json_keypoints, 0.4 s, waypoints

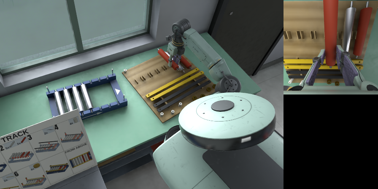R 637 -346 95, 0 0 -100, -6 -100 0, 31. Base. Camera 34 403 1083, 44 -39 -81, -60 -79 5
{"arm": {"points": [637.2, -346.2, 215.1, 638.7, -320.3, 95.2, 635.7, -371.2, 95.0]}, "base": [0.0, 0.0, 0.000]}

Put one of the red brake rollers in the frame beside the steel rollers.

{"arm": {"points": [632.6, -248.0, 245.7, 633.9, -226.8, 125.7, 631.5, -268.9, 125.6]}, "base": [-0.3, -0.2, 0.000]}
